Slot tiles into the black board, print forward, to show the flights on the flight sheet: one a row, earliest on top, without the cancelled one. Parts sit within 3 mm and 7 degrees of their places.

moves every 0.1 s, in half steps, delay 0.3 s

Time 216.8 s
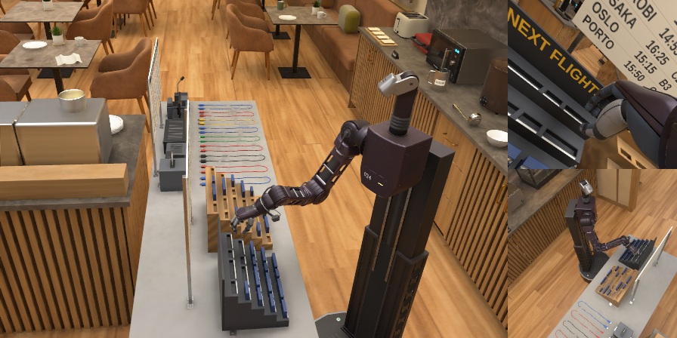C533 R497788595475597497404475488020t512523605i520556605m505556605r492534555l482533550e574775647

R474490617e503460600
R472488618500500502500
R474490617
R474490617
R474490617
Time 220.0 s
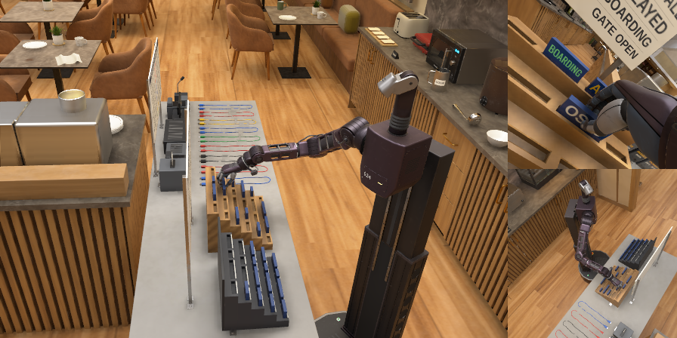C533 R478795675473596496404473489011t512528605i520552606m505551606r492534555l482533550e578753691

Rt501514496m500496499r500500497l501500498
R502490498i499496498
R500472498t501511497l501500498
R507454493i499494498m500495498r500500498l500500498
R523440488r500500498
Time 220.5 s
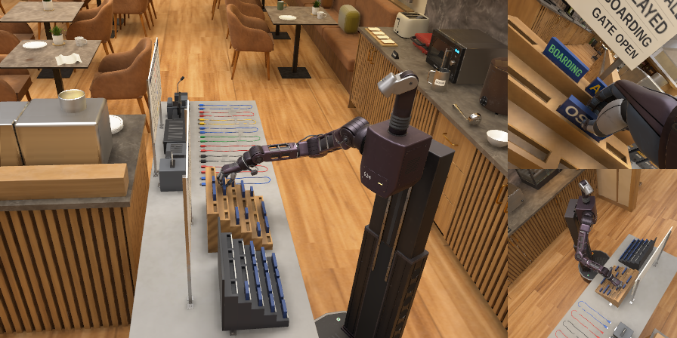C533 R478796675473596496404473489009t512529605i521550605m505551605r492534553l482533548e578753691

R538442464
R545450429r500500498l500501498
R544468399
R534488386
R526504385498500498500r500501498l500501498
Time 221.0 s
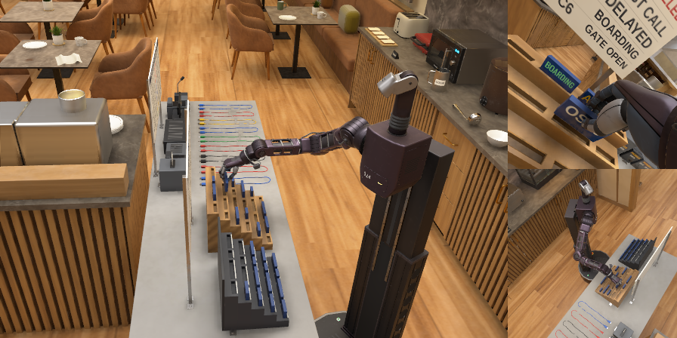C533 R483784671473596497405473489008t512529605i521550605m506550606r492534551l482533546e582753693

R522508385
R522508385498498498500
R524508387498498498500
R524508387496498498500r499501499
R524508385496500498500e481534432
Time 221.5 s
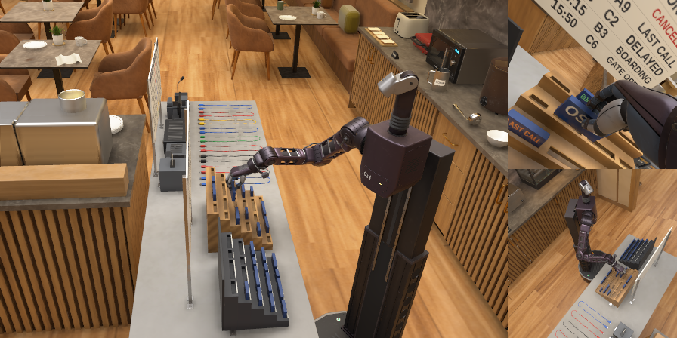C533 R490783645473596496404473489008t512529605i521550605m506550606r492535548l482535543e580763681

R524508385498500498500
R524508387498500498500
R524508387
R524510387498500498500
R524510387498500498500
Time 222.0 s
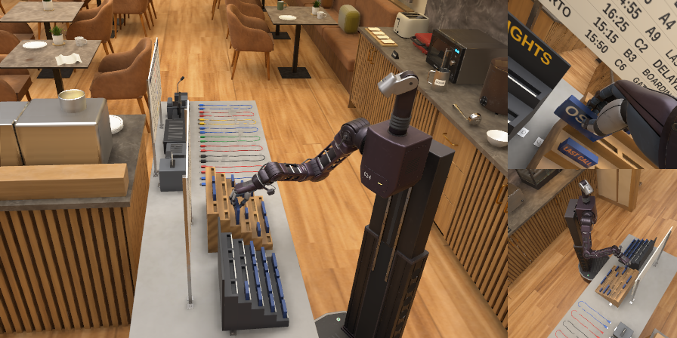C533 R495785618475597494404474490008t512529605i521550605m506550606r491536547l482535543e576772664

R524508387498498498500
R524508389498498498500
R526508389498500498500
R526508387498500498500
R526508387496500498500e499496416
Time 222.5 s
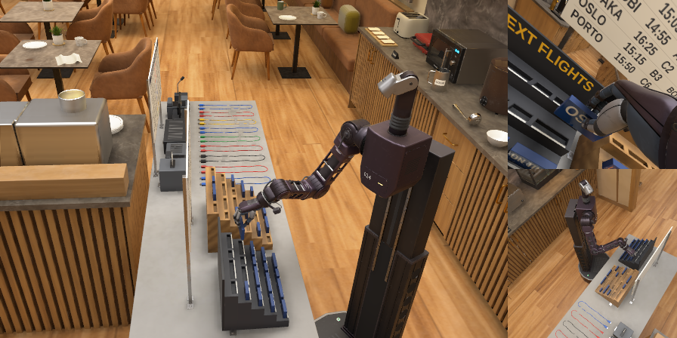C533 R501787592476597492404475490008t512529605i521550605m506550605r491536547l482535543e575776643

R520516389
R511528392
R502538409t502511497i499496499
R497544434
R496538462
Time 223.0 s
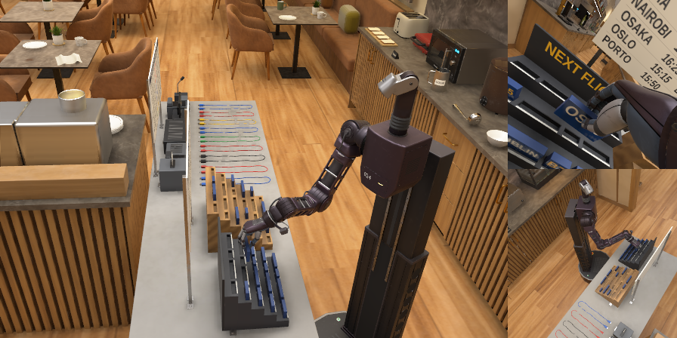C533 R506790565477597490403477490008t512529605i521550605m506550605r491536547l482535543e576776622

hold
hold
hold
hold
R502500500
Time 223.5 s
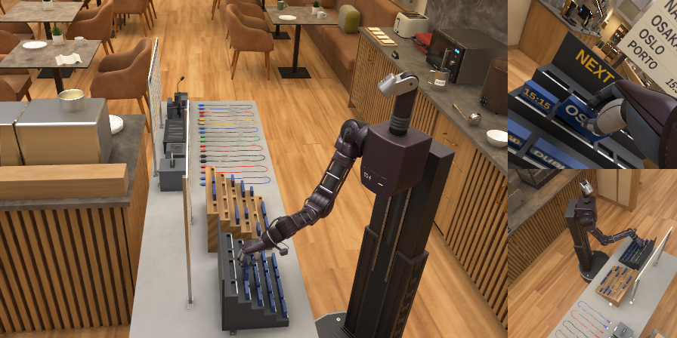C533 R505798553477597490403476490008t513530605i521551605m506550605r491536547l482535543e576774616

hold
R502502502
R502500502
hold
hold
hold
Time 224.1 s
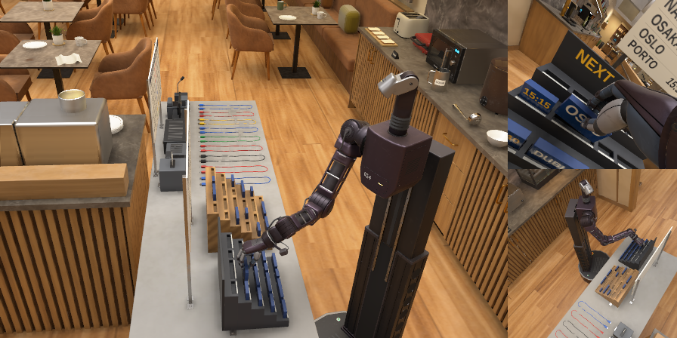C533 R505799554477597490403476490008t513530605i521551605m506550605r491536547l482535543e576774616

R500504500504500500500
R498508500506498501500
R498512502
R500510504
R503512506
R502512504
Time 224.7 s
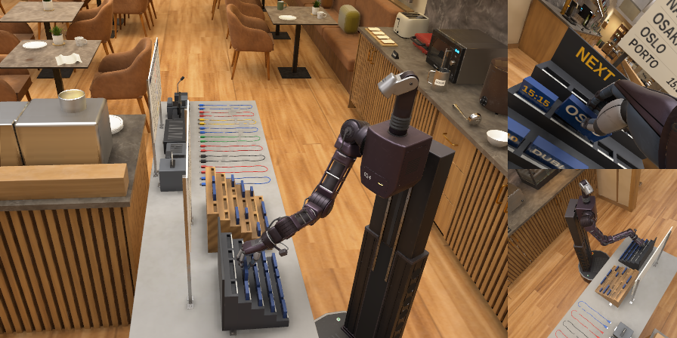C533 R504800554477597492403476489008t513530605i521551605m506550605r491536547l482535543e575774616

R502516498508500501500
R503518492514500503500t500508498i499496499
R503512490t500503499i500499499m500499499
R504506496506500501500t500499500i500501500m500501500
Rt500497500i500504500m500504500
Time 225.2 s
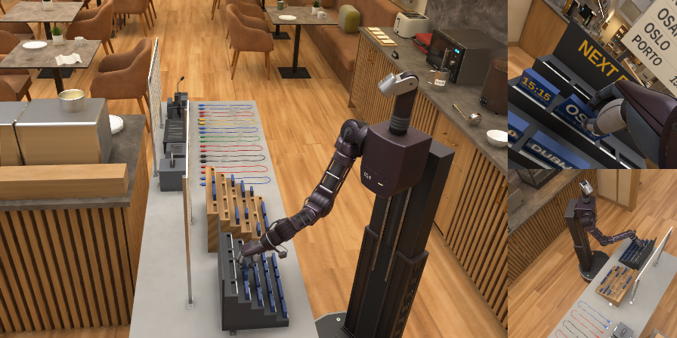C533 R504803555477597495404476488008t513530605i521551605m506550606r491536547l482535543e575774615

Rt500495500i500505500m500505500
Rt500493499i500506500m500506500r500500503l500500502
Rt500496499i500502500m500502500r500499503l500499503
R502498498r500498506l501498505
Ri499499500r500499503l500499503
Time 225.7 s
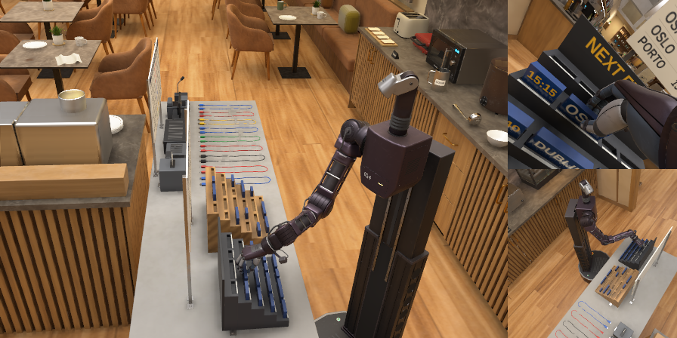C533 R504804554476597499404476487017t513526605i521555605m506555605r491536547l482535543e575773614

Rr500500503l500500503
Rr500500502l500500501
Rl500500501
Rr500500502l500500501
hold
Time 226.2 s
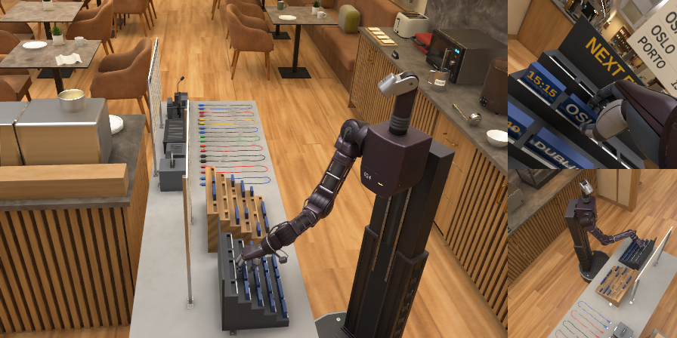C533 R504804554476597499404476487021t513523604i520556605m506556605r491534554l482533549e575773614

R502488500r500500501l501500501
R502466500
R507450507
R516448520
R523460550e507514544
R523478584
R516496611
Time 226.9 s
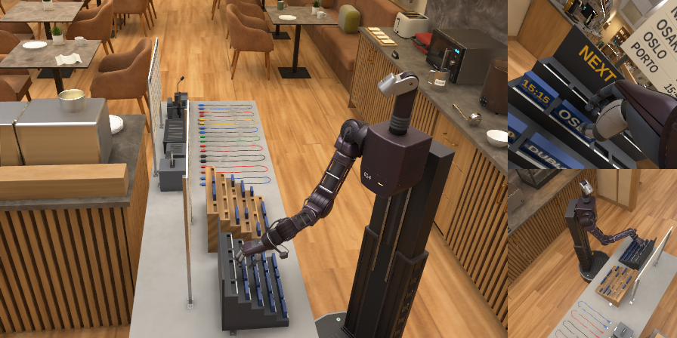C533 R505797556476597499404476487021t513523604i520556605m506556605r491534555l482533550e575774615

R507506620
R501510621
R500510617500500502500e536512589
R500510617498502502500e541506586
R500508617
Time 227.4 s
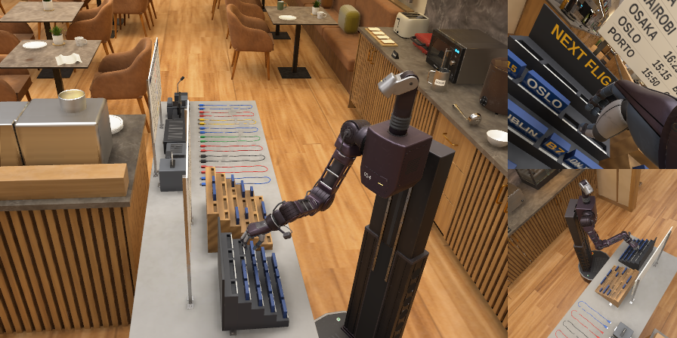C533 R508795580476597499404476487021t513523604i520556605m506556605r491534555l482533550e579778636

R498508617498502502500
R498510619
R498510617500500502500
R498508615500500502500
R498508615
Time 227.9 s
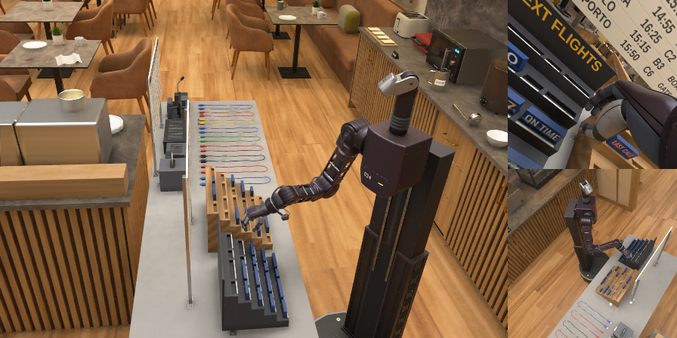C533 R507797608474597497404474488021t513523604i520556605m506556605r491534555l482533550e588777659

R498510617498502502500
R494518617e529450583
R488530614e520450572
R484542594
R488552562
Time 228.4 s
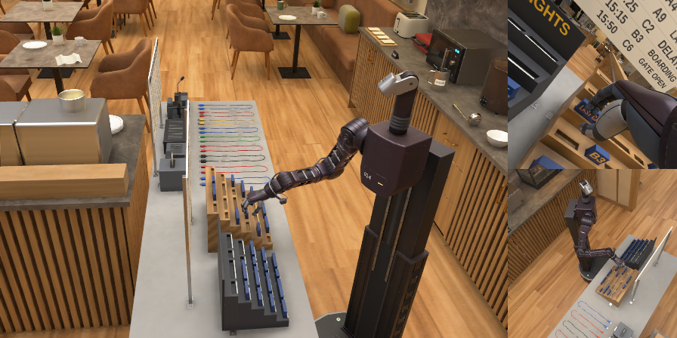C533 R507800636473596496404473489021t513523604i520556605m506556605r491534555l482533550e595768681

R495552529
R501546508
R502532500
R500516498
hold
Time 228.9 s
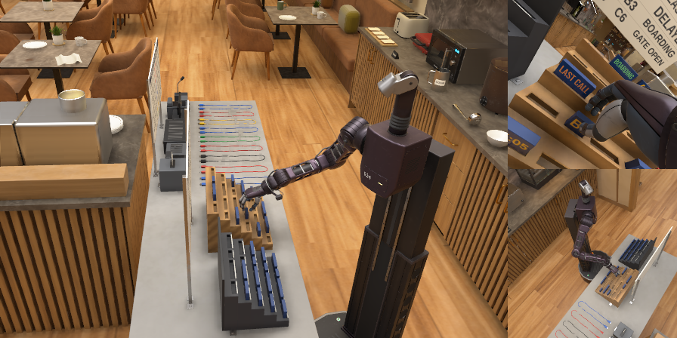C533 R504811651473596497404473489021t513523604i520556605m506556605r491534555l482533550e597764686

R500500498
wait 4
R500498496
hold
hold
hold
Rt499504500i500495500m500495500
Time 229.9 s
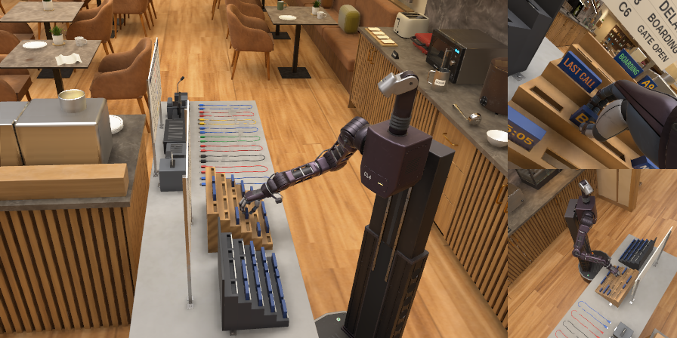C533 R504813651473596497404473489021t513523604i520556605m506556605r491534555l482533550e597765685

hold
Ri500495500m500495500
Rt500503500i500494500m500494500
Rt500503500i500495500m500494500
Rt500500501i500494500m500496500
Rt501503499i500498499m499498499
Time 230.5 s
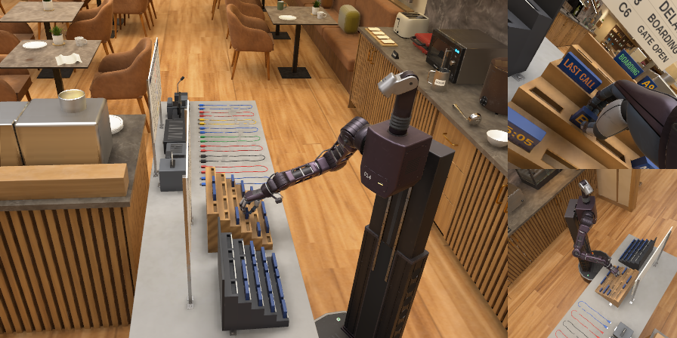C533 R504813651473596497404473489012t512526604i520551606m506551605r491534555l482533550e597765685

Rt501508497i499497498m499497497r500500498l500500499
R502498498t501511496i499497498l500500498
R502484498i499495498m500495498r500500497
R504464496l501500498
R513444491t501509498r500500498l501500498
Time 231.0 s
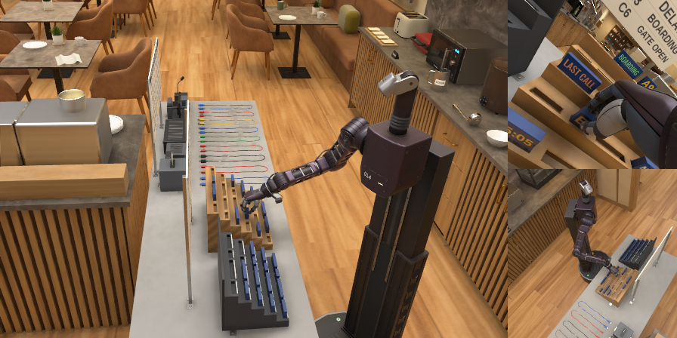C533 R504813651473596497404473489009t512527604i520548605m505548605r491534554l482533549e597765685

R524434479r500500498
R529434447
R523440413r500500498l500500498
R511460392498500498500e469536451
R498478388494500497500
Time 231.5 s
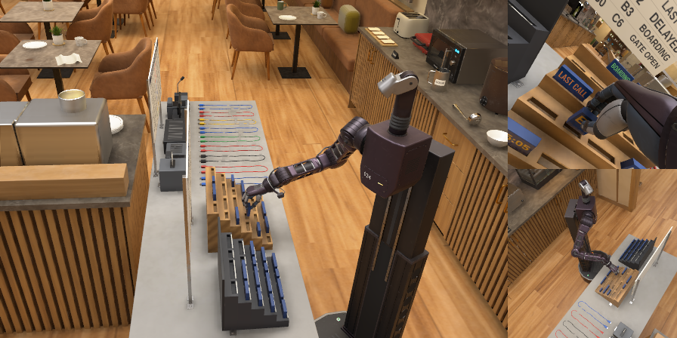C533 R507802648473596497404473489008t512527604i520548605m506548606r492534551l483533546e599763687

R492490390492498497500i499496499r500501498l500501498
R492492390492498497500
R497492392492500497500
R497490392492500497500
R496490390492500497500t501510497r500501499l500501500
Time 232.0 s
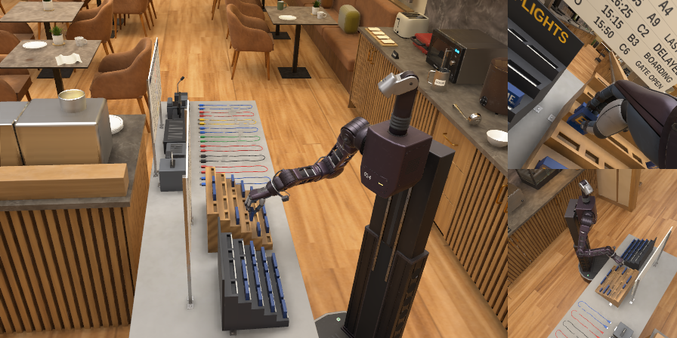C533 R508795624474596493404474490008t512527604i520548605m506548606r492534549l482534544e591772672

R495492392492500497500
R495492392492500497500
R495494392492498497500
R488502391
R483514395e469496419
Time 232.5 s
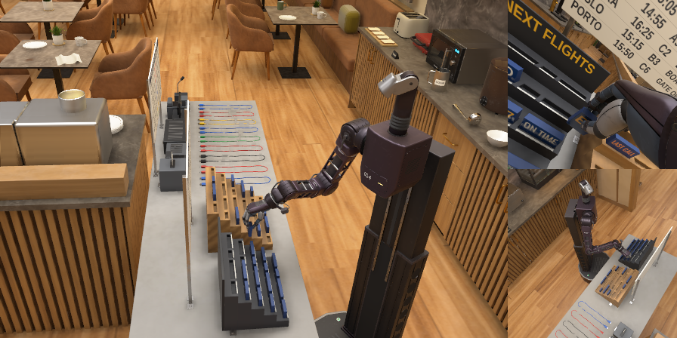C533 R507793598477596487403476492008t512527604i520548606m506548606r492536547l482535543e584778651

R479526420e468492449
R482532448e470490479
R490524477e480492498
hold
hold
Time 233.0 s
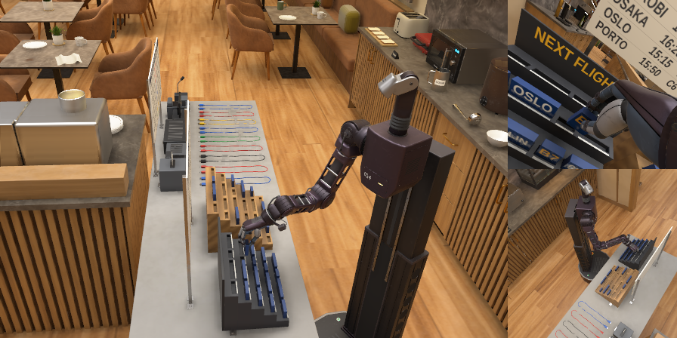C533 R504796575478596484403477492008t512527604i520548606m506548606r492536547l482535543e577778635

hold
hold
hold
R496506500499500494500
R492510501499500490500
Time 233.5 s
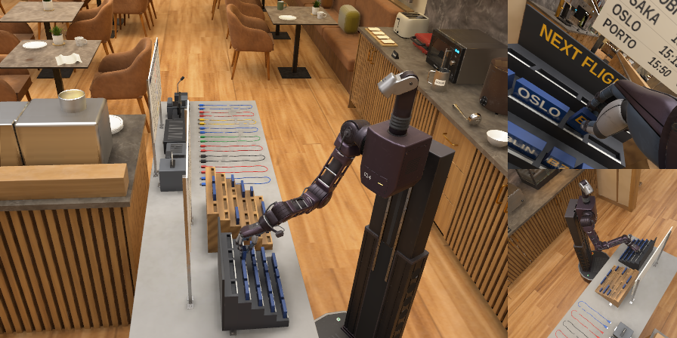C533 R503798574478596484403476492008t512527604i520548606m506548606r492536547l482535543e576777635

R490512501
R496512502
R500510504
R502512504504500500500
R503514494516500502500
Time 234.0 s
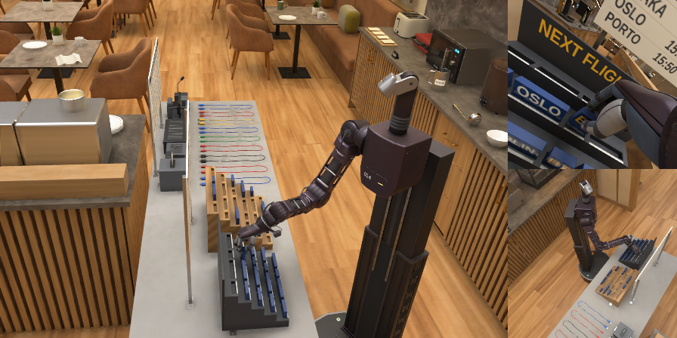C533 R501800574482597483402481492008t512527604i520548606m506548606r492536547l482535543e575776635

R502518484528500503500t501507498i499496499m500497499
R502514484526500503500t500502500i500499500m500499500
Rt500499500i500501500m500501500
Rt500497500i500503500m500503500
Rt500495500i500505500m500505500
